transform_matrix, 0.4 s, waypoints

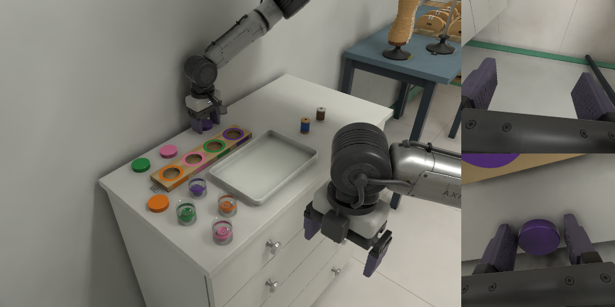R 216 -596 13, 0 0 -100, 100 -3 0, 60. L 448 -16 141, 0 0 -100, 0 100 0, 94. Base. Camera 823 136 618, -55 -57 -61, -69 72 -5
right matrix: 0.033 0.999 -0.002 0.216 0.999 -0.033 -0.002 -0.596 -0.002 -0.002 -1.000 0.013; gripper: 0.060
left matrix: -1.000 0.000 0.000 0.448 0.000 1.000 0.000 -0.016 0.000 0.000 -1.000 0.141; gripper: 0.094
base: 0.000 0.000 0.000

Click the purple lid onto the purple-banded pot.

right matrix: 0.034 0.999 -0.003 0.216 0.999 -0.034 -0.001 -0.596 -0.001 -0.003 -1.000 0.014; gripper: 0.039
